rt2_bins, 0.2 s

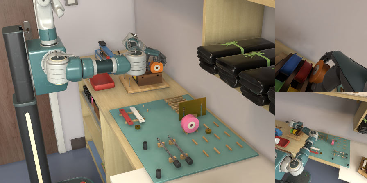R 627 154 117, 21 -1 -98, 97 -7 21, 71, tips 16 5 125, 24 91 125, 6 91 125, -10 43 56, -22 42 51. Base. Camera -57 -1569 833, 28 86 -43, 94 -33 -4

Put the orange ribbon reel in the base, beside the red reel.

0 128 128 124 128 128 128 105 128 128 128 128 128 128 128 128 128 128 128 128 128 128 128 128 128 128
